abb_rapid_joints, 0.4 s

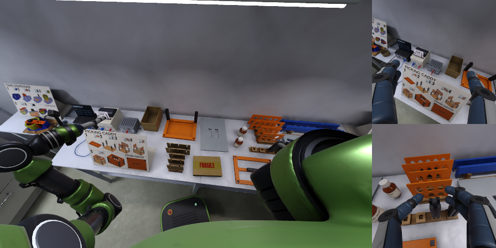R joints 85 20 72 65 -105 16, 323 -745 185, 77 -36 -53, -40 -92 3, 42, tips 0 -30 145, 12 29 147, -12 29 147. L joints 36 15 140 71 -108 86, 524 332 489, 84 0 -54, 0 -100 0, 126, tips 0 75 145, 12 -74 147, -12 -74 147. Torso joints 776. Base. Camera 103 -19 922, 57 -14 -81, -24 -97 0
T_ROB_R: MoveAbsJ [85.4,20.5,71.8,64.6,-105.2,15.6], vmax, fine, tool0;
T_ROB_R: g_MoveTo 42.4;
T_ROB_R: Set_thumb [0.0,-30.3,145.5];
T_ROB_R: Set_index [11.5,29.1,146.7];
T_ROB_R: Set_middle [-11.5,29.3,146.5];
T_ROB_L: MoveAbsJ [35.7,14.9,139.9,71.0,-108.0,85.9], vmax, fine, tool0;
T_ROB_L: g_MoveTo 126.1;
T_ROB_L: Set_thumb [0.0,75.2,145.4];
T_ROB_L: Set_index [11.5,-74.1,146.5];
T_ROB_L: Set_middle [-11.5,-74.1,146.5];
Set_torso [775.6];
Set_base [0.0,0.0,0.0];

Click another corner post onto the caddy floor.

T_ROB_R: MoveAbsJ [85.4,21.6,62.8,62.9,-101.7,8.3], vmax, fine, tool0;
T_ROB_R: g_MoveTo 27.4;
T_ROB_R: Set_thumb [0.0,-22.3,145.4];
T_ROB_R: Set_index [11.5,21.1,146.6];
T_ROB_R: Set_middle [-11.5,21.3,146.5];
Set_base [0.1,0.0,0.0];
